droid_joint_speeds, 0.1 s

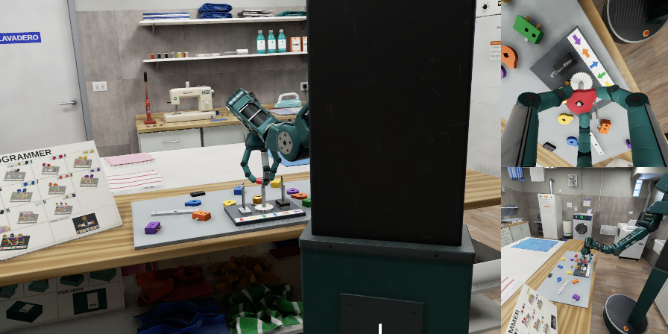R joints -53 43 71 -42 -105 -110, 448 370 127, 0 -1 -100, -85 53 -1, 43, tips 0 -30 152, 26 15 151, -26 15 151. Torso joints 716. Base. Camera -771 -27 473, 92 33 -23, 32 -94 -5

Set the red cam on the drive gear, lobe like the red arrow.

[0.00, -0.04, -0.13, 0.03, 0.13, 0.12, 0.81, 0.000, 0.000, 0.000, 0.000, 0.000, 0.000, 0.000, 0.000, 0.000, 0.000, 0.000, 0.000, 0.00]
